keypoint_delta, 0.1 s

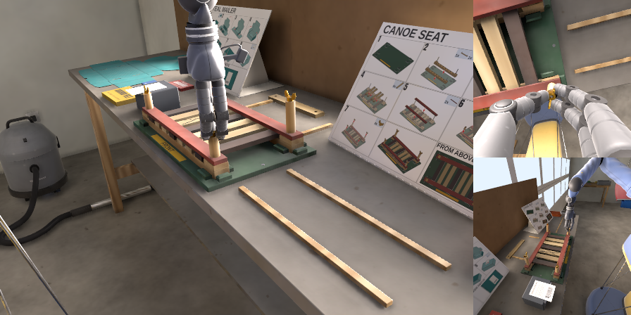R -75 309 784, -1 100 -1, 23 -1 -97, 3, tips 0 -17 175, 15 11 178, -15 6 176. Base. Camera 1244, -3 43 90, 100 8 0

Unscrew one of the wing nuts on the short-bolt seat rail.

R500500500501499496500499505t500516493i500482492m500491495 B500500500
